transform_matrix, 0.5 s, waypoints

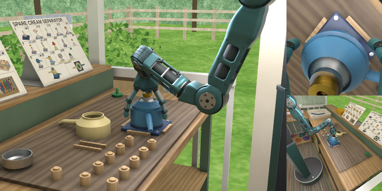R 335 -318 84, -5 -18 -98, 29 94 -19, 146, tips 0 -81 152, 70 40 152, -71 41 152. Base. Camera 546 991 491, -14 -96 -26, -99 15 0
matrix: -0.955 0.293 -0.049 0.335 0.297 0.938 -0.178 -0.318 -0.006 -0.185 -0.983 0.084; gripper: 0.146; thumb: 0.000 -0.081 0.152; index: 0.070 0.040 0.152; middle: -0.071 0.041 0.152
base: 0.000 0.000 0.000

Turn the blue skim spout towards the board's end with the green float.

matrix: -0.798 0.591 -0.119 0.335 0.603 0.784 -0.151 -0.318 0.004 -0.192 -0.981 0.085; thumb: 0.000 -0.082 0.152; index: 0.071 0.041 0.153; middle: -0.070 0.041 0.152
